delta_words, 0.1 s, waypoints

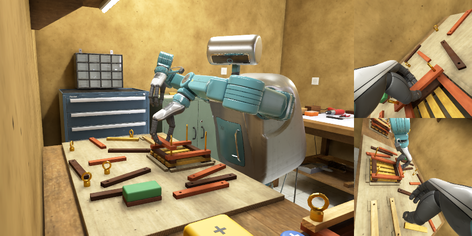R -82 140 1166, 0 100 0, -38 0 -92, 35, tips 15 22 124, 21 72 125, 4 72 125. L -46 239 892, -1 100 -1, 89 1 45, 17, tips 15 -30 124, 21 -62 125, 4 -63 125. Base. Camera 338, 0 18 98, 100 -1 0

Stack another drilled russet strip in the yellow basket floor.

R right 1 up 1 ccw 1t500500500i500500500m500499500 L down 20 tipaway 1 close 15t500494498i500504498m501502498 B500500500
